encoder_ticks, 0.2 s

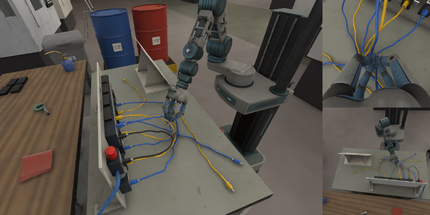R joints 66 -97 25 128 -2 -12 132, 521 103 72, 51 36 -78, -5 -89 -45, 8, tips 0 -11 156, 10 0 157, 0 16 156, -17 0 157. Torso joints 582. Base. Camera 693 653 632, -18 -74 -65, -96 28 -6
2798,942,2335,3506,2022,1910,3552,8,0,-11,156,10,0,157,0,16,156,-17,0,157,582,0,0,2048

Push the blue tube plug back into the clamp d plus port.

2792,925,2328,3510,2081,1912,3626,0,0,-5,153,-1,0,150,0,7,151,-6,0,151,582,0,0,2048
